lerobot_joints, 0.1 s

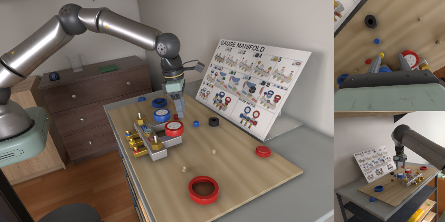R joints -3 57 -54 75 48 63 -20, 626 -287 100, 10 -7 -99, -55 -83 0, 50. Torso joints 505. Camera 349 -864 439, 32 83 -46, 91 -41 -11
{"j1.pos": -3.2, "j2.pos": 57.4, "j3.pos": -53.6, "j4.pos": 75.2, "j5.pos": 48.5, "j6.pos": 63.4, "j7.pos": -20.2, "grip.pos": 45, "t1.pos": 505.3}

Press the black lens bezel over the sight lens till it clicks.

{"j1.pos": 0.2, "j2.pos": 63.6, "j3.pos": -52.3, "j4.pos": 63.3, "j5.pos": 50.5, "j6.pos": 63.5, "j7.pos": -15.4, "grip.pos": 47, "t1.pos": 505.5}
